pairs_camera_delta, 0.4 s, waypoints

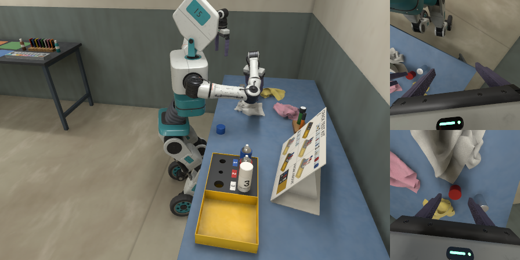R 404 -282 1790, 19 64 75, -82 -32 48, 85. L 192 -572 1932, 2 82 57, -42 -51 75, 128. Base. Camera 888, -1 -82 -57

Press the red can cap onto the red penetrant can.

R: position x=+6 y=+22 z=+25 grip=-3 | L: position x=+0 y=+0 z=+0 | base forward=+0 left=+0 turn_left=+0.0
